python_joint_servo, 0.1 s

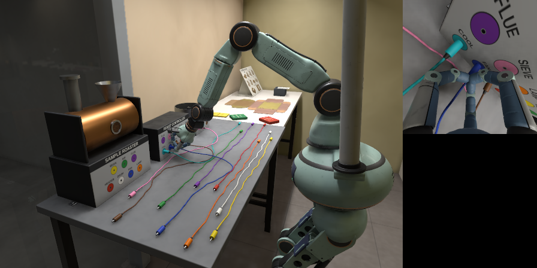R joints -5 44 106 32 -17 40, 618 19 42, 62 -10 -78, 24 -92 30, 1, tips 0 -9 133, 6 3 130, -7 6 133. Torso joints 287. Base. Camera 4 1033 534, 40 -85 -34, -91 -42 -1
arm.servo_j([-0.086, 0.766, 1.844, 0.563, -0.297, 0.699])
arm.gripper.move(0.001)
arm.move_thumb(0.000, -0.009, 0.133)
arm.move_index(0.006, 0.003, 0.130)
arm.move_middle(-0.007, 0.006, 0.133)
torso.move(0.287)
base.move(0.000, 0.000, 0.000)

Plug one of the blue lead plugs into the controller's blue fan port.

arm.servo_j([-0.086, 0.765, 1.845, 0.565, -0.297, 0.698])
arm.gripper.move(0.000)
arm.move_thumb(0.000, -0.004, 0.129)
arm.move_index(0.003, 0.002, 0.128)
arm.move_middle(0.002, -0.001, 0.127)
